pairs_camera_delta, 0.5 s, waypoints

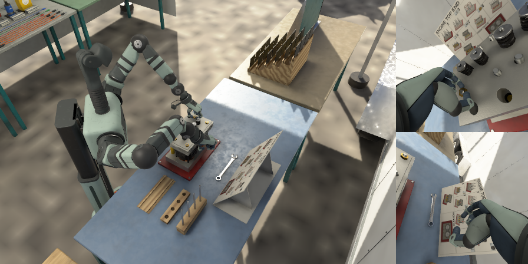R 44 79 1483, 1 67 74, 95 -23 20, 15, tips 14 20 91, 15 58 92, 6 37 62, -9 33 55. L -15 -77 1742, 1 67 74, -96 -20 19, 6, tips 16 -25 90, 15 -50 91, 6 -37 54, -8 -35 48. Base. Camera 1428, -1 -68 -74

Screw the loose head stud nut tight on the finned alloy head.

R: position x=+0 y=-1 z=+1 grip=-1 thumb thumb_x=+0 thumb_y=+0 thumb_z=+0 index index_x=+0 index_y=+0 index_z=+0 middle middle_x=+0 middle_y=+0 middle_z=+0 ring ring_x=+0 ring_y=+0 ring_z=-1 | L: position x=+4 y=-2 z=+2 rotation rx=+0.1 ry=+18.7 rz=+19.7 grip=+1 thumb thumb_x=-1 thumb_y=+1 thumb_z=+0 index index_x=+0 index_y=+0 index_z=+0 middle middle_x=+0 middle_y=+0 middle_z=+1 ring ring_x=+0 ring_y=+1 ring_z=+0 | base forward=+0 left=+0 turn_left=+0.0
